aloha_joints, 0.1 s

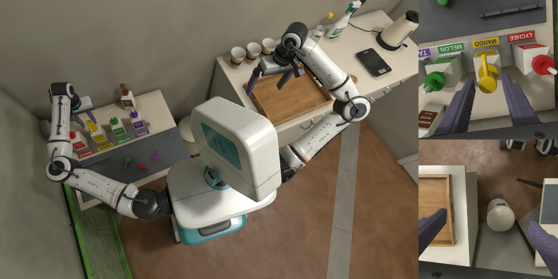R joints 156 49 -119 94 -48 111 -138, 360 -289 521, 0 0 -100, 0 100 0, 128. L joints 84 55 -76 64 83 -97 16, 541 461 223, 0 0 -100, -13 99 0, 42. Torso joints 401. Base. Camera -61 159 1231, 34 -22 -91, -29 -95 12
[1.470, 0.960, -1.335, 1.120, 1.449, -1.685, 0.281, 0.33, 2.726, 0.853, -2.080, 1.646, -0.830, 1.937, -2.402, 1.00, 0.401, 0.000, 0.000, 0.000]

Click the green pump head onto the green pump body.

[1.499, 0.975, -1.319, 1.161, 1.454, -1.732, 0.285, 0.33, 2.726, 0.854, -2.080, 1.648, -0.830, 1.936, -2.402, 1.00, 0.401, 0.000, 0.000, 0.000]
